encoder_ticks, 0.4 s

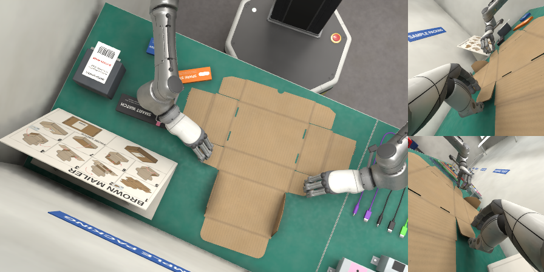R joints 20 33 -23 88 87 -46 -68, 653 -177 35, 34 35 -87, 28 85 45, 29, tips 15 29 134, 25 74 135, 6 74 135, -11 74 131. L joints 17 33 -22 92 83 -44 -63, 642 187 35, 36 -34 -87, -34 83 -45, 29, tips 15 -28 134, 25 -74 135, 6 -74 135, -11 -74 131. Torso joints 825. Base. Camera 788 -110 1414, -13 -5 -99, -34 94 0
2279,2421,1789,3051,3037,1521,1272,29,15,29,134,25,74,135,6,74,135,-11,74,131,2242,2429,1795,3096,2990,1553,1329,29,15,-28,134,25,-74,135,6,-74,135,-11,-74,131,825,0,0,2048

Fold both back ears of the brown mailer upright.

2276,2416,1785,3052,3029,1526,1274,30,15,29,134,25,73,136,6,74,135,-11,74,131,2239,2423,1790,3096,2983,1558,1331,30,15,-28,134,25,-73,135,6,-73,135,-11,-74,131,825,0,0,2048
